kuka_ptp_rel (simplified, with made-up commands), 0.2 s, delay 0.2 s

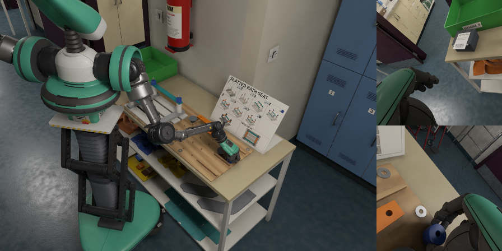R joints -24 24 37 78 -4 -64 82, 133 -673 31, -1 0 -100, -30 -95 1, 27, tips 15 24 124, 24 65 126, 6 66 125, -10 40 63, -21 39 57. L joints 23 123 -50 138 56 -24 58, 328 378 331, 0 0 -100, -100 -1 0, 96, tips 15 12 123, 21 -106 124, 4 -106 125, -13 -107 122, -28 -104 102. Torso joints 420. Base. Camera -1022 -634 1220, 75 13 -65, 18 -98 2

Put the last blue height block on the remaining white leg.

R: PTP_REL {A1 -2.25, A2 0.73, A3 1.00, A4 4.01, A5 1.98, A6 -2.85, A7 -0.41}
R: GRIP(11.6)
R: SET_ring({ring_x 0.1, ring_y 0.8, ring_z -1.6})
R: SET_little({little_x -0.2, little_y 1.1, little_z -1.5})
L: PTP_REL {A1 -0.01, A2 -0.06, A3 0.04, A4 0.00, A5 -0.02, A6 -0.08, A7 0.02}
